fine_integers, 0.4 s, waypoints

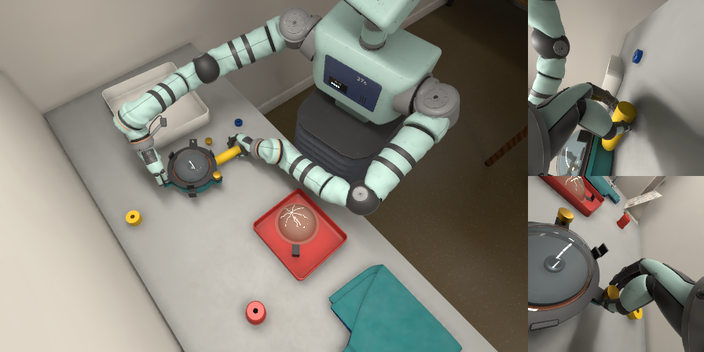R 654 -279 89, 0 1 -100, 41 91 1, 22, tips 13 21 104, 18 57 105, 4 56 105. L 412 -214 23, 36 -39 -84, 19 92 -35, 25, tips 14 -20 104, 18 -58 105, 9 -58 105. Base. Camera 816 268 979, -37 -31 -88, -66 75 1
65363,-27949,8850,-6599,-30715,-144,2234,1271,2132,10418,1789,5668,10525,356,5585,10548,41211,-21389,2333,1584,26773,-5410,2542,1402,-2005,10419,1840,-5783,10520,918,-5831,10495,0,0,0

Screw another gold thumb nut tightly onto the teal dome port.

65338,-27905,8825,-11092,-29323,3,522,1366,3136,10193,1749,5051,10399,353,5220,10404,41146,-21396,2214,1533,26808,-5371,1048,2299,-7124,6709,1761,-1828,8218,376,-3439,9400,-9,-1,-1
